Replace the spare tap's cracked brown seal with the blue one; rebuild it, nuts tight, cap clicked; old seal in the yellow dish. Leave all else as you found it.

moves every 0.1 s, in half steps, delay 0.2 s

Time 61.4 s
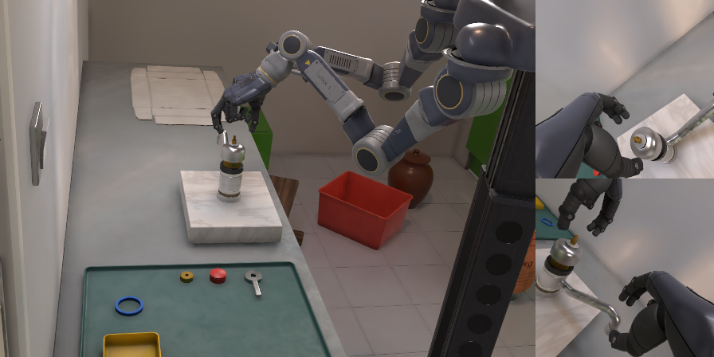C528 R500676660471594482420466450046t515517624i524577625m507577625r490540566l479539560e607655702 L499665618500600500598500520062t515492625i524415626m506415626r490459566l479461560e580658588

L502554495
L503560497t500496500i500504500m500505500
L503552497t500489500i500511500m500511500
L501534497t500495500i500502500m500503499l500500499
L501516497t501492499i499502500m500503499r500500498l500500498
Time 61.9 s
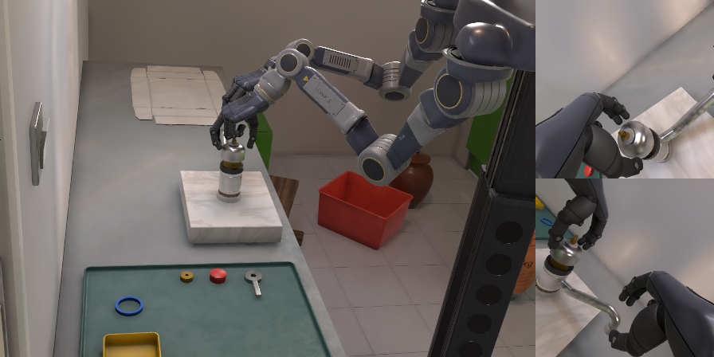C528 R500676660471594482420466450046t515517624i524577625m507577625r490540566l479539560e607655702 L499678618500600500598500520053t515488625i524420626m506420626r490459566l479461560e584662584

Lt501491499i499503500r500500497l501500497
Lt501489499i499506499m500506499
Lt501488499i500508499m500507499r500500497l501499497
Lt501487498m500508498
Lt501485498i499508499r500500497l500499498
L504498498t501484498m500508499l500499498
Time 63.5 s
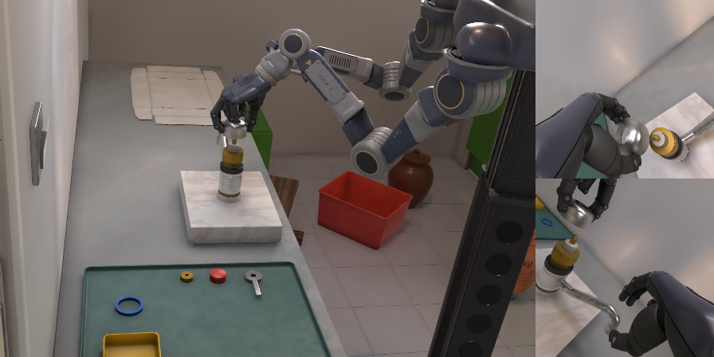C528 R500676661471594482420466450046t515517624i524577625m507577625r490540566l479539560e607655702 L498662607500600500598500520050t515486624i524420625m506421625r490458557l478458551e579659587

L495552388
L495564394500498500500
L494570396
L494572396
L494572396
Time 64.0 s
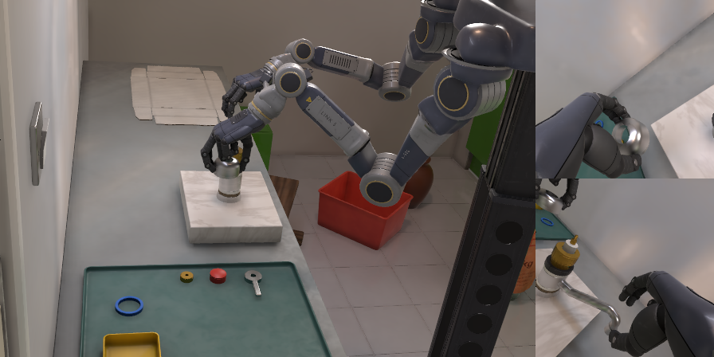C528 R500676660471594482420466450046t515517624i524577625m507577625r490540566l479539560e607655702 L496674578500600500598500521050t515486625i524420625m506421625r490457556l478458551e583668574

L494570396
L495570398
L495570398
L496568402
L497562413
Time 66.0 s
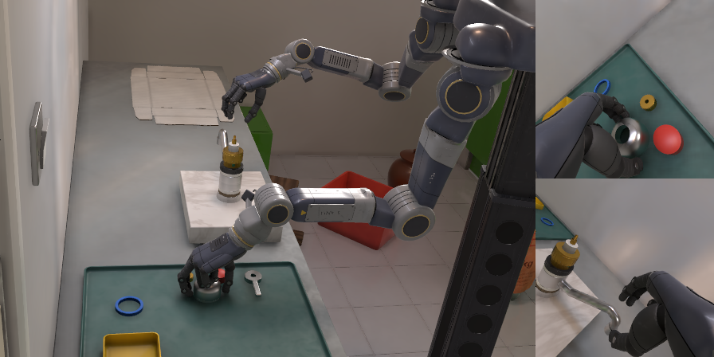C528 R500676660471594482420466450046t515517624i524577625m507577625r490540566l479539560e607655702 L493720532500600500598500521061t515492625i524415625m506415626r490459558l478459552e594676554

L502436510500504500500l500500502
L503420523500514500500r500500502
L505418550500538500500r500500502
L508424577500562500500t500497500i500504500m500504500r500500503l501501503
L508428592500572500500t500496500
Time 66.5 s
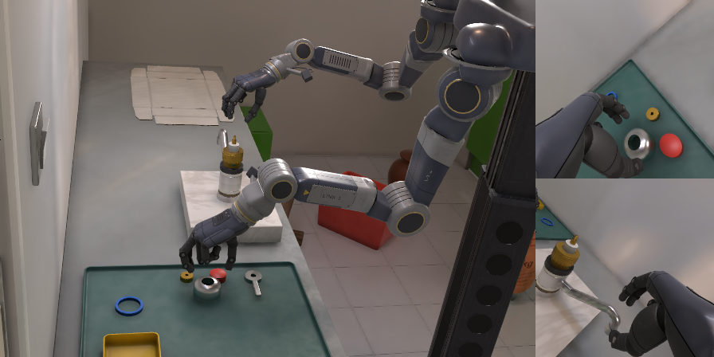C528 R500676660471594482420466450046t515517624i524577625m507577625r490540566l479539560e607655702 L493705535500600500599500513062t515492625i524415625m506415626r490460564l478460557e592675556

L508428598502576499500t500501500i499500500m500501500
L509426602502578499500t500495500i499502500m500503500
L509426602500578500500t500498500i500501500m500501500
L509428600500578500500t500494499i500504499m500504499r500500499
L509428600502578499500t500500499i501500500m500499500r499500500e427456532
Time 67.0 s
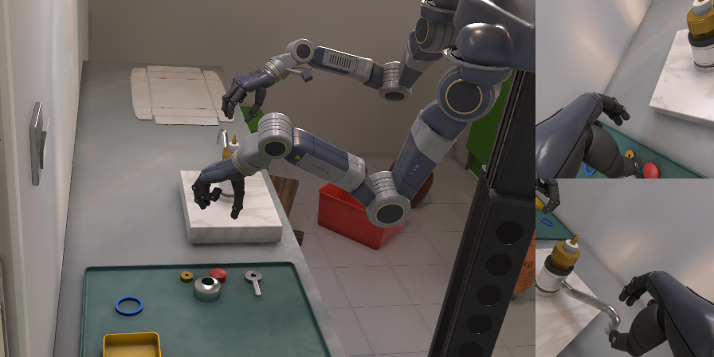C528 R500676660471594482420466450046t515517624i524577625m507577625r490540566l479539560e607655702 L495685562499600500585500447055t515488625i523418626m506419626r490460566l479461559e582672559

L508430603501578497500t500501500i500499500m500499500r499500500
L509434607501578497500r500500501
L510450608502578499500
L511466610502578499500
L509486607500574500500
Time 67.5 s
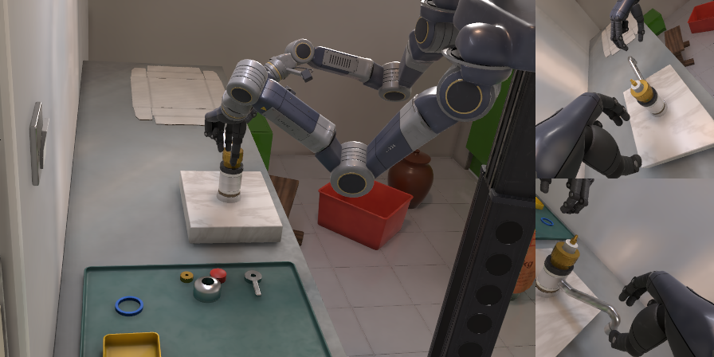C528 R500676660471594482420466450046t515517624i524577625m507577625r490540566l479539560e607655702 L497667590500600500527500404054t515487624i524419625m506419625r490460566l479461560e564660567

L510500598501564502500
L508506572503548501500r500500499
L506506545502530499500
L504504520502514499500
hold
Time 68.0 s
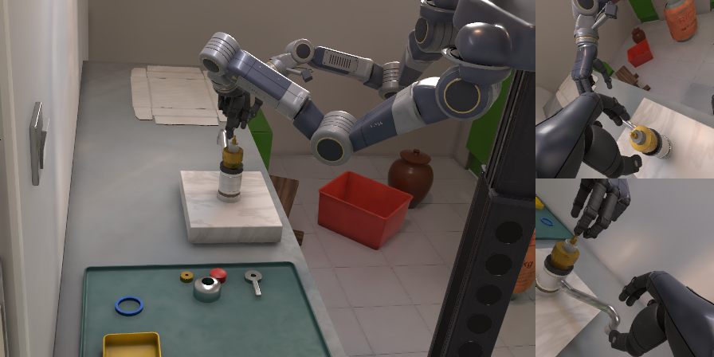C528 R500676661471594482420466450046t515517624i524577625m507577625r490540566l479539560e608655702 L499665616500600499469499405054t515487624i524419625m506419625r490460566l479461560e553647574

hold
hold
L501518497
L501538497
L501556497
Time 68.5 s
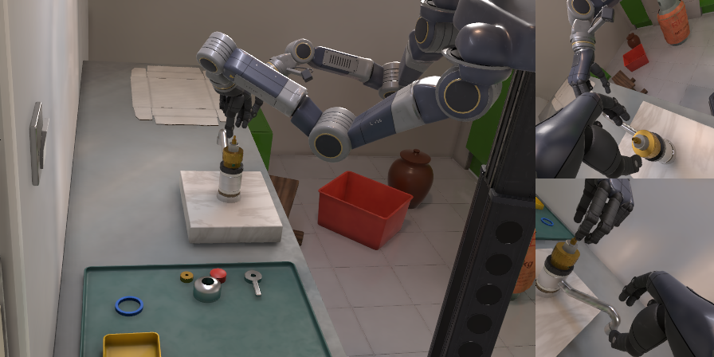C528 R500676660471594482420466450046t515517624i524577625m507577625r490540566l479539560e608655702 L499666617500600500466500406054t515487624i524419625m506419625r490460566l479461560e552645575

L501566497t500496500i500504500m500504500
L503556497t500493500i500508500m500508500e513516499
L503536497t501490499i500505500m500505499r500500499l500500499
L504516498t502478495i499510498m500510497r500500497l500500498
L503506497t503466489i498516496m499516494l501500497
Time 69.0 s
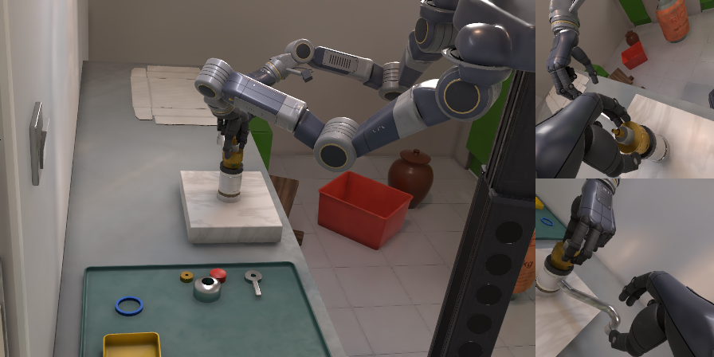C528 R500676660471594482420466450046t515517624i524577625m507577625r490540566l479539560e608655702 L499680618500600500466500406045t515483625i524423625m506423626r490460566l479461560e555650573

Lt503464488i498518496m499517495r500500497
Lt504463487i498520495m500520494r500500497l501499497
Lr500500497
Lr500500497l500500498
L503502497500496500500i498520496r500499497l500500498
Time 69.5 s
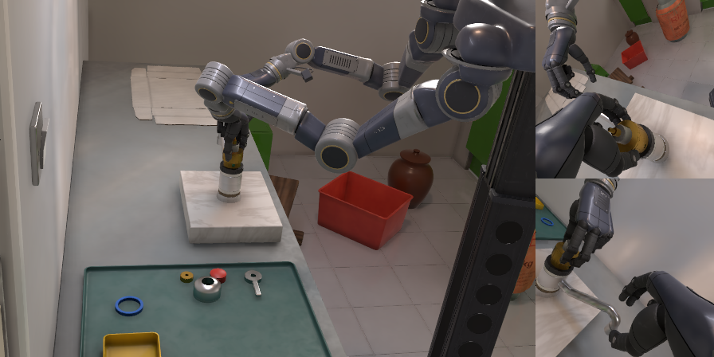C528 R500676660471594482420466450046t515517624i524577625m507577625r490540566l479539560e607655702 L499681617500600500466500406040t515480624i524425625m506424625r490460561l479461555e556651574

L503502497500476500500
L504502498500450500500
L504502498500420500500t504463487r500499498l500499498
L504502498498394501500
L504504498498384501500
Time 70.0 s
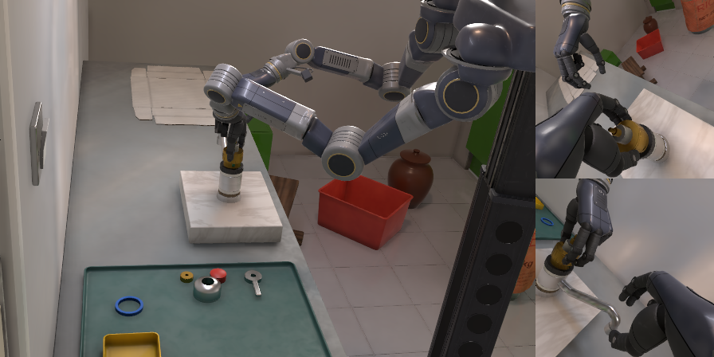C528 R500676660471594482420466450046t515517624i524577625m507577625r490540566l479539560e607655702 L499681617500600500491500400040t515480624i525425625m507424625r490459558l479460553e560655573

L504504498500382500500r499499499l500499499e580540506
L502504499500380500500
L501504497500380500500
L501504497500382500500
L501504497500382500500
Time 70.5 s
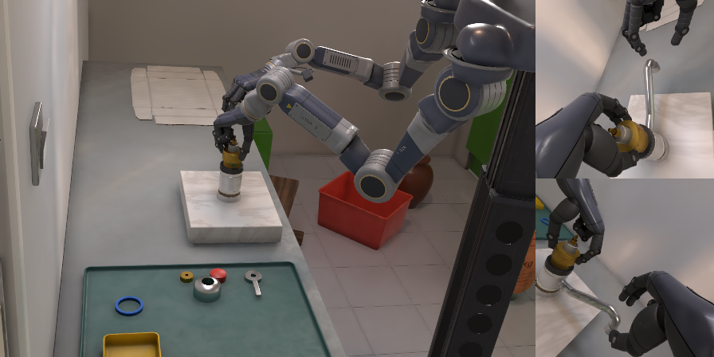C528 R500676660471594482420466450046t515517624i524577625m507577625r490540566l479539560e607655702 L499681618500600500583500445040t514480624i525425625m507424625r490458556l478459551e580666575

L501504497497380499500
L501504497497380499500
L501502497498380501500
L500502496498384501500t506463486m499519494r500499500
L500502496498406501500
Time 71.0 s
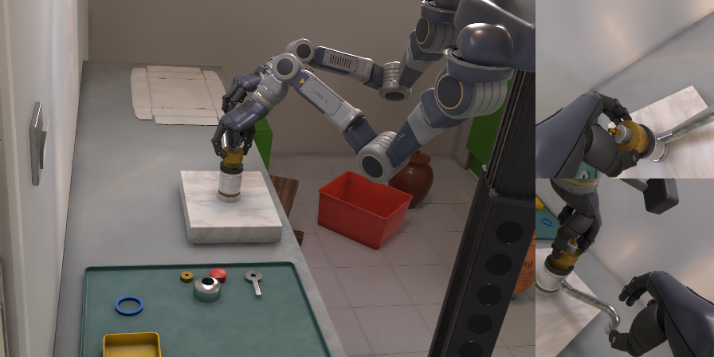C528 R500676661471594482420466450046t515517624i524577625m507577625r490540566l479539560e607655702 L499681618500600500587500549040t514480624i525425625m507424625r490458556l478459551e583661586

L502502495500432500500t504471492i497515497m499514496
L502502495500462500500t501490498i499505499m500505499
L502502495500490500500t499500500i500499500m501499500r500501500
L502502495502520499500t500501500i501498500m501498500
L503502497502548499500t500502500i501496500m500496500
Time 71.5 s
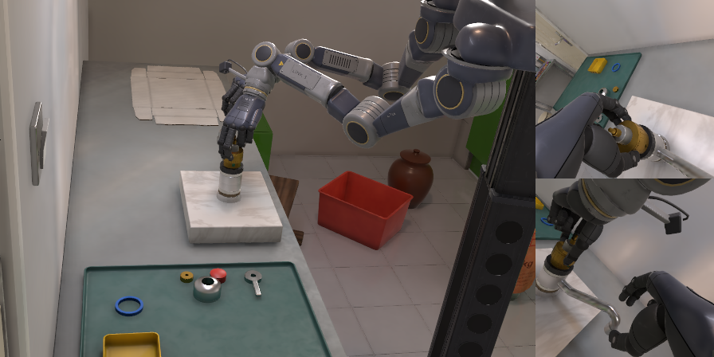C528 R500676660471594482420466450046t515517624i524577625m507577625r490540566l479539560e607655702 L499681618500600500542500591042t515482624i525425625m506424625r490457556l478459551e573645597

L503500497500580500500t500502500i500496500m500496500e546562464
L503498497500604500500t500505500m500495500r500501504l501502502
L505498496500616500500t500504500i499498500m500499500l500502505
L504498498500618500500t500502500r500501507l500501504
L501498497500616500500t500499500i499500500l500501506
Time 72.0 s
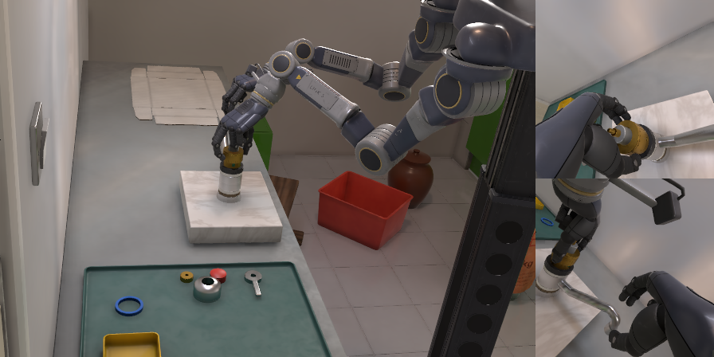C528 R500676660471594482420466450046t515517624i524577625m507577625r490540566l479539560e607655702 L499682618501600500589499545053t515487624i525420625m507418625r490459558l479460552e582658590

L501498497502616499500r500500504
L501500497502618499500r500500502l501500503
L501498497503618501500r500500502
L501498497502618499500
L501498497502618499500e425464501
